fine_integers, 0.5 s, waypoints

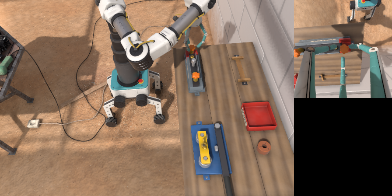R 433 -315 957, 0 0 -100, 57 82 0, 49, tips 0 -31 199, 27 15 199, -27 15 199. Base. Camera 294 -1316 1865, -8 60 -80, 99 0 -11
43327,-31524,95696,9459,29937,70,4939,0,-3109,19922,2690,1538,19903,-2713,1543,19934,0,0,0

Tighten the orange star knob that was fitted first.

43272,-35687,98103,-3974,31197,75,4919,0,-3116,19918,2696,1553,19896,-2665,1520,19927,6,1,0
